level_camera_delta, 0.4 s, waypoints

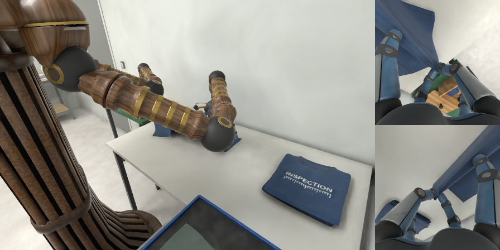R 122 515 890, 0 100 -1, 71 0 71, 0, tips 0 -8 179, 116 0 177, 1 12 179, -115 0 177. L -328 516 1325, -1 100 0, -70 -1 -71, 0, tips 0 8 179, 116 0 177, 0 -12 178, -125 0 173. Base. Camera 694, -4 47 88, 100 8 0

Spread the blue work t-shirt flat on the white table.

R522461521500500500500t500524483i500500500m499466475r500500499 L521461523500500500499t500476484i500500500m500533476r496500497
